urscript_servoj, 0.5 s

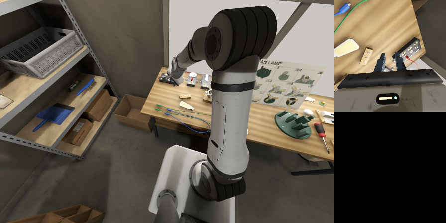R joints -31 28 108 1 21 62, 565 311 148, 32 21 -92, 46 82 34, 26. Torso joints 470. Base. Camera -11 171 707, 51 16 -85, 30 -95 0
servoj([-0.5494, 0.4973, 1.8772, 0.0173, 0.3745, 1.0738])
rq_move(195)
set_torso([0.470])
set_base([0.000, 0.000, 0.0000])

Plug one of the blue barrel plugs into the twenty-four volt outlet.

servoj([-0.4150, 0.4028, 2.0476, 0.7422, 0.5160, 0.7505])
set_base([0.000, 0.000, -0.0004])
